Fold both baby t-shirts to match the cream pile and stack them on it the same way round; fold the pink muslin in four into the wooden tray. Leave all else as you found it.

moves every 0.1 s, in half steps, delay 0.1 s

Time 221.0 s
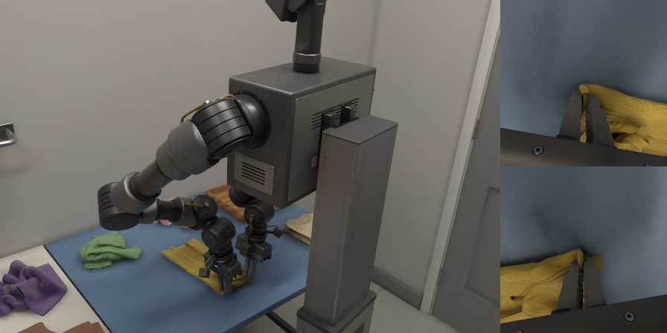C524 R503732559489599489571500430004e511643628 L486732541510599511429500570007e419647516

R483472520 L480472517
R486478518 L482478513500500500500
R493488510 L492488507
hold
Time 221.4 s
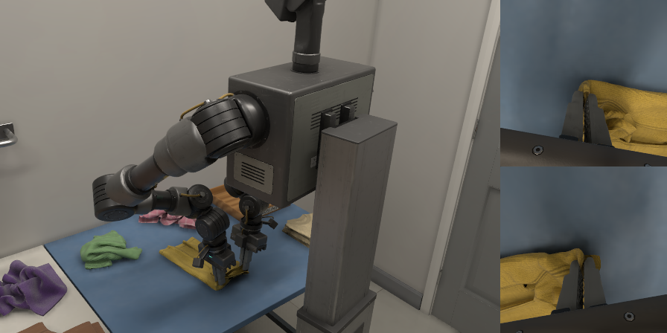C524 R500727563489599488571500430004e509638631 L482727545511599511429500570004e416643518

L500500500
hold
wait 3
R495488506 L493488505
R487474511 L487474511
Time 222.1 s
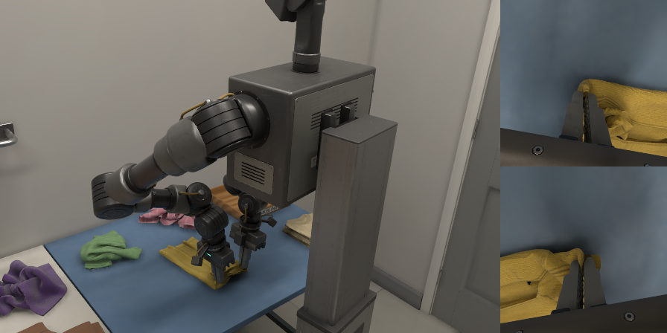C524 R499727563489599489571500430004e509638631 L482727545511599511429500570004e416643518

R482464518503500499500 L482464518
R478460520 L480460521
R476458521e479458514 L476458524
R476460521e484458519 L476460524
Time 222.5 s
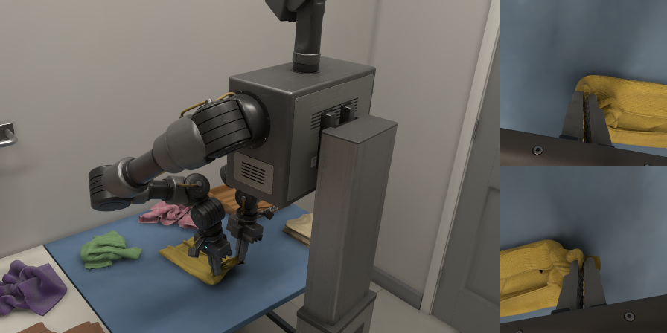C524 R495719567489599490571500430004e505631634 L478719549511599511429500570004e413636522

R476464524e489460521 L476464524498500499500
R476468524499500497500e494464524 L475468523
R474470525496500495500e500464527 L474470525497500496500
R474472525496500495500 L473470526496500495500
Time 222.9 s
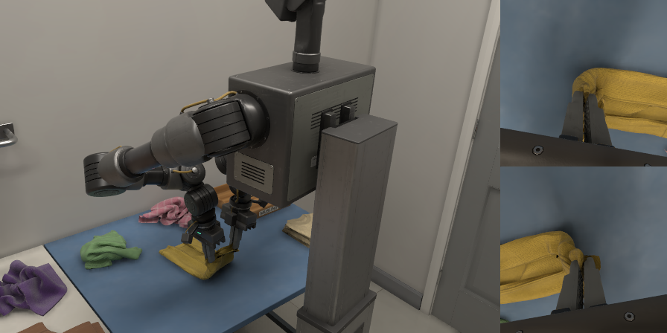C524 R491712571490599489571499430004e504623638 L473712554511599510429501570004e409629524

R473472526494498495500 L472472528495500493500
R475476527494498495500 L473476526495500493500e483464502
R472482528492500494500 L473484526493502492500
R473490526493500492500 L473490526492502494500
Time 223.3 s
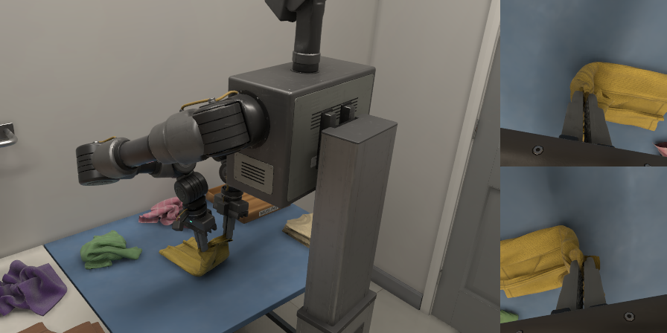C524 R485707577494599485572494431004e505618643 L468707559516598507429507570004e406622525

R472498528491500491500 L473498526491500491500
R473504526491498491500 L473504526491500491500
R475512527489500490500 L472512528489500490500
R473516526489498487500 L472516528489502487500
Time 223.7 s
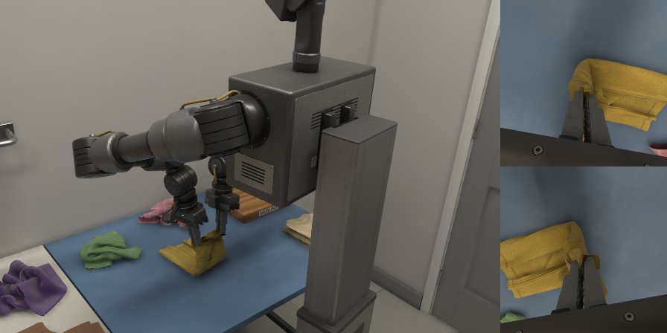C524 R480707582500598479572485432004e508616646 L462707564522598501430515570004e405620525

R475522527487498486500 L473522526487502486500
R473524526487498486500 L474524525487502486500
R474526525487500486500 L476526526489502487500
R476526526487500486500 L474526525489502487500
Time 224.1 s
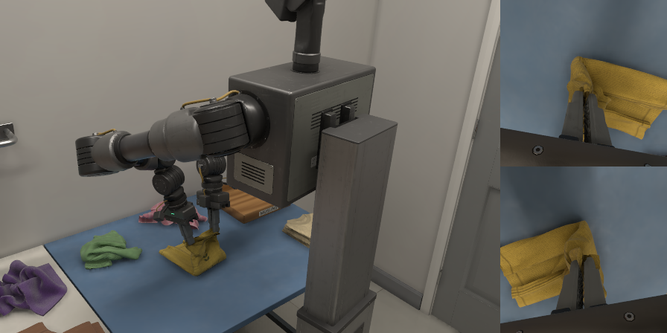C524 R474711588509595470570472434004e507618645 L457711570531595491433528569004e407621529

R476530526487498486500 L474530525487502486500
R475532527487498486500 L474532525486500488500
R476534526487498486500 L474534525486500488500
R476534526489500487500 L475534523487502486500
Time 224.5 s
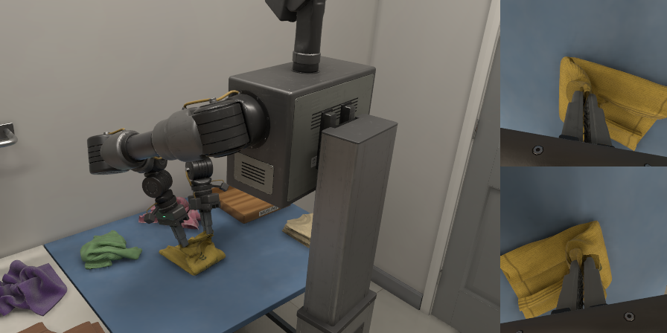C524 R469717593519590461567459438004e503621638 L452718575539590483437540566004e414623538

R478532520489500490500 L478532520489502487500
R483524516493500492500 L483524516492500494500
R490514511 L488514510496500498500
hold
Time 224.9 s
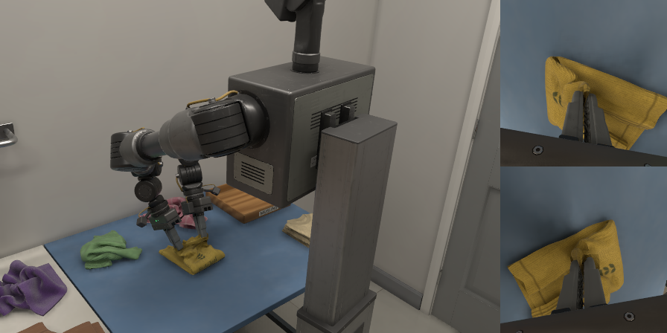C524 R465723597525586455565450442004e497624627 L448723579546586476441549563004e424625548

hold
hold
hold
hold
hold
